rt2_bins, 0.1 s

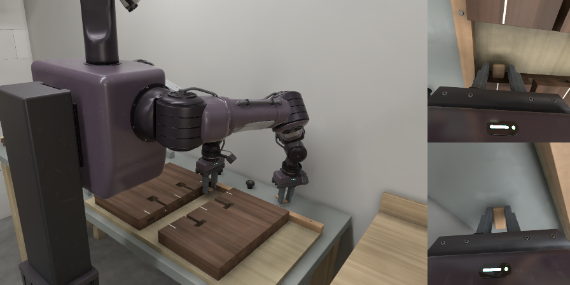R 638 -206 -2, 7 12 -99, -86 50 0, 23. L 477 21 27, -1 1 -100, -100 1 1, 36. Base. Camera -385 -675 630, 73 58 -35, 63 -78 3

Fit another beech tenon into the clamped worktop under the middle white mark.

0 125 127 132 126 129 128 223 128 128 132 128 128 128 171 128 128 128
